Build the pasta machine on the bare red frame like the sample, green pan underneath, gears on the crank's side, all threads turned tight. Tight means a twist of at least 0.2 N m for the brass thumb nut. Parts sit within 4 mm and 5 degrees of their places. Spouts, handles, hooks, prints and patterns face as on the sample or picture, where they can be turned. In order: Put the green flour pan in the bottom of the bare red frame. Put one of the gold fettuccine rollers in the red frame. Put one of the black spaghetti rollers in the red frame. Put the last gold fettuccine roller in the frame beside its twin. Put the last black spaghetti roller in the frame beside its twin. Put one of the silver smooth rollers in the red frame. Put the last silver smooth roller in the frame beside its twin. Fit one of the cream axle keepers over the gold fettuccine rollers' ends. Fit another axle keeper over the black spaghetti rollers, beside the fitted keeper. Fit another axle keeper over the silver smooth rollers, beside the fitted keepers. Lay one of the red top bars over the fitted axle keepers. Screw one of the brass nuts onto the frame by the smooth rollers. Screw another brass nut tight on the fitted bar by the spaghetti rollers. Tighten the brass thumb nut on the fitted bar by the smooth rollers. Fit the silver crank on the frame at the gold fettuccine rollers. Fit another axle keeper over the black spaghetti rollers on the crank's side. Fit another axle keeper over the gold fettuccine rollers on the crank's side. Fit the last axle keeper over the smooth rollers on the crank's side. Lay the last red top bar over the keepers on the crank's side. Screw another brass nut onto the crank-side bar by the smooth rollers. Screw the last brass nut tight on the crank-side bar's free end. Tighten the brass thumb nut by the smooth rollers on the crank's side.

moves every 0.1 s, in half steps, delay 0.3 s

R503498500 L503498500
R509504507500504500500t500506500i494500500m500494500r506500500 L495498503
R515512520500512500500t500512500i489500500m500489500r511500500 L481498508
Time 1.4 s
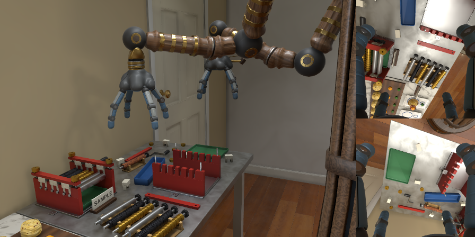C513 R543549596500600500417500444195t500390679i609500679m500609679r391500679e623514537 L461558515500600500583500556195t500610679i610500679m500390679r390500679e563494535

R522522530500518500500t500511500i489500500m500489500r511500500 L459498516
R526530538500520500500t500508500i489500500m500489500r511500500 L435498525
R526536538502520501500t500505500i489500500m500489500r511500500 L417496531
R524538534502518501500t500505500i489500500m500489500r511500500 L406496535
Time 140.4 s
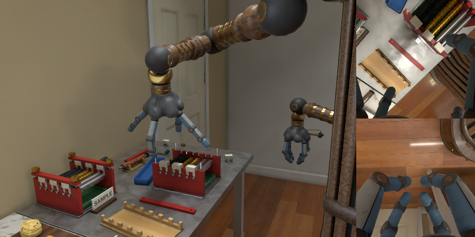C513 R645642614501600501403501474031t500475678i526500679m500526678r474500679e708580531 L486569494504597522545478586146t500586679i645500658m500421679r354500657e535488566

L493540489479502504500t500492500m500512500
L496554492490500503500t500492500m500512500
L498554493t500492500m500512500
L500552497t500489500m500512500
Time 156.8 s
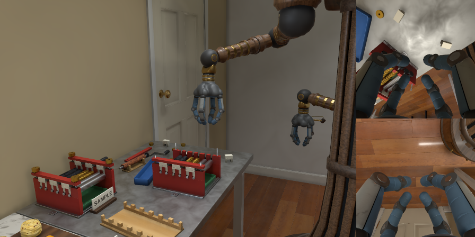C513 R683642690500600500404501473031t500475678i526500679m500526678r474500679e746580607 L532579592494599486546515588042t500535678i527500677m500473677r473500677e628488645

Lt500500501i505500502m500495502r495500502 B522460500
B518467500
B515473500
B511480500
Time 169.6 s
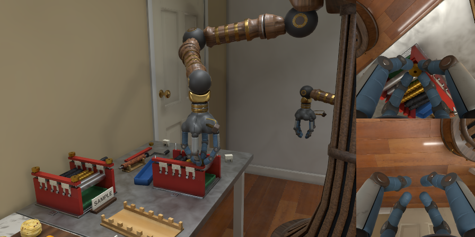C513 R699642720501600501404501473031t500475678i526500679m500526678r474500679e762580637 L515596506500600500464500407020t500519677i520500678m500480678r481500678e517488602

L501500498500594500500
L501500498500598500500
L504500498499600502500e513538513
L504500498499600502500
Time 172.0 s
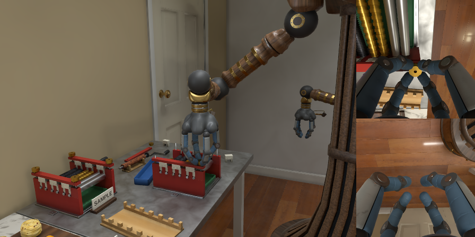C513 R698642720501600501404501473031t500475678i526500679m500526678r474500679e762580637 L516596506501600499600500508019t500519678i520500678m500480678r481500678e547550601

L501498498500600500500e538542468
L501500498502596501500e523526480
L503500500502582501500e509508495
L503498500500546503500i485500492m500514493r515500492
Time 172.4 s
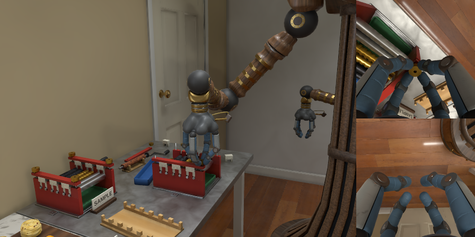C513 R698642720501600501404501473031t500475678i526500679m500526678r474500679e761580637 L515596505501600499576499435019t500519678i520500678m500480678r481500678e557562594

L503498500499514502500
Lt500492496i488500494m500511495r512500494
Lt500493496i490500495m501509495r510500494
Lt500496498i494500497m500506497r507500497e493494505
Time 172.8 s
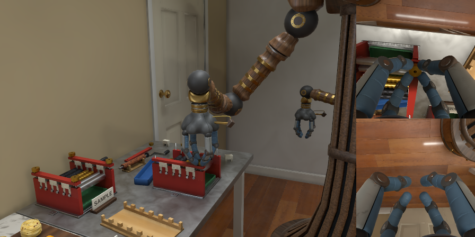C513 R698642720501600501404501473031t500475678i526500679m500526678r474500679e761580637 L515596505500600500537500407019t500519678i520500678m500480678r481500678e558563592

Lt500499499i498500499m500502499r502500499e487488510
L501498498500492500500t500501500i501500500m500499500r499500500e478476518
L501498498500468500500t500501500i501500500m500499500e468462528
L502498501500444500500t500502500i502500500m500499500r498500500
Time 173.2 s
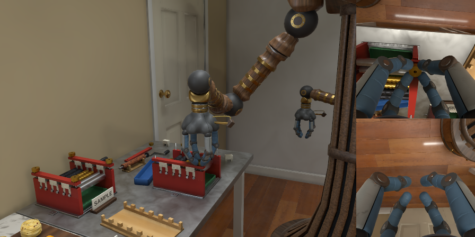C513 R698642720501600501404501473031t500475678i526500679m500526678r474500679e761580637 L515596505500600499537500407021t500519678i521500678m500479678r480500678e557562593

L502498501500432500500t500502500i502500500m500498500r498500500e468460528
L503498500500416500500t500506500i505500500m500495500r494500500
L503498500500404500500t500506500i505499500m499495500r494500500e459446529
L501498498500398500500
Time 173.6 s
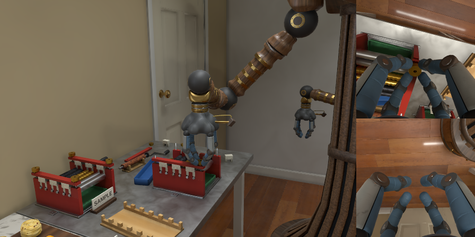C513 R698642720501600501404501473031t500475678i526500679m500526678r474500679e762580637 L515596506500600500563500422025t500522678i523501679m501477678r478500678e550553599

L501498498500398500500e460440525
L503498500500398500500
L503496500500398500500e465440518
L503496500500398497500
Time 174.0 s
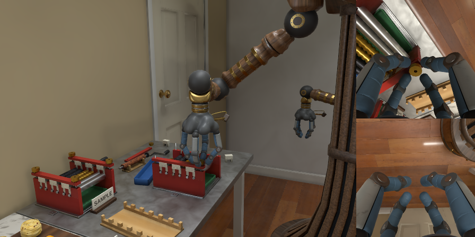C513 R698642720501600501404501473031t500475678i526500679m500526678r474500679e762580637 L515596505499600500599501485036t500528678i528500679m500473678r473500678e541541605

L503498500501398498500e469442511
L501498498500398500500
L501498498500398500500e472444506
L503498500500400500500
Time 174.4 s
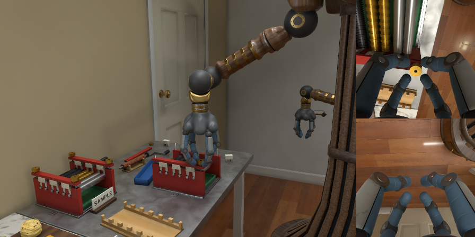C513 R698642720501600501404501473031t500475678i526500679m500526678r474500679e762580637 L515596506500600500580500560036t500528678i528500679m500472678r472500678e533528607

L503496500500402500500
L503496500500402500500e480450502
L503498500500402500500
L503498500500402500500e482452501
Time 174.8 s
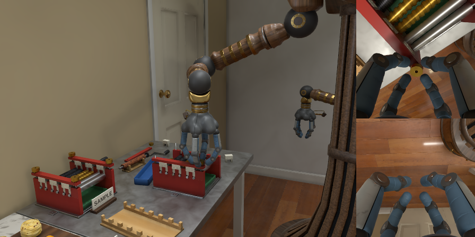C513 R698642720501600501404501473031t500475678i526500679m500526678r474500679e762580637 L515596505500600500515500599036t500528678i528500679m500472678r472500678e527516608

L503498500498402499500
L501496498500404500500e486456499
L503498500500404500500
L503498500500402500500e487456494
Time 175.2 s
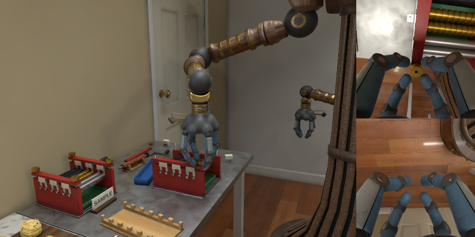C513 R698642720501600501404501473031t500475678i526500679m500526678r474500679e762581637 L515596505500600500443500582037t500528678i528500679m500472678r472500678e523506607

L503498500500402500500
L503496500500402500500
L503498500500402500500e489458491
L503498500500404500500
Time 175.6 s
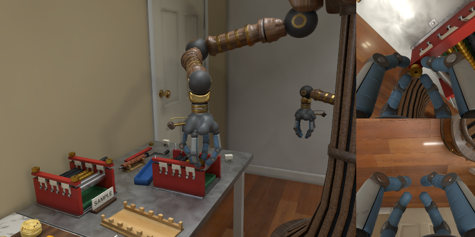C513 R698642720501600501404501473031t500475678i526500679m500526678r474500679e762580637 L515596505500600500402500521037t500528678i528500679m500472678r472500678e520496605

L503498500500404500500
L501498498500402500500e492464491
L502498501500402500500
L503496500500418500500
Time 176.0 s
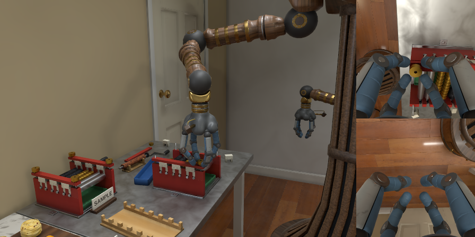C513 R698642720501600501404501473031t500475678i526500679m500526678r474500679e762580637 L515596505500600500419500441037t500528678i528500679m500472678r472500678e517488602

L503496500500458500500
L503498500500488500500
hold
hold
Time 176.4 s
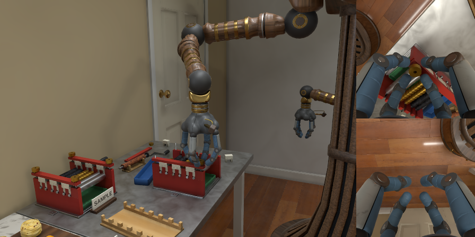C513 R698642720501600501404501473031t500475678i526500679m500526678r474500679e762581637 L515596505500600500463500407037t500528678i528500679m500472678r472500678e516483600

L502498501t500497500i496500500m500503500r503500500
L502498501501502498500t500491500i490500500m500509500r509500500
Lt500489500i488500500m500511500r511500500
L503500500500506500500t500489500i489500499m500511500r511500500
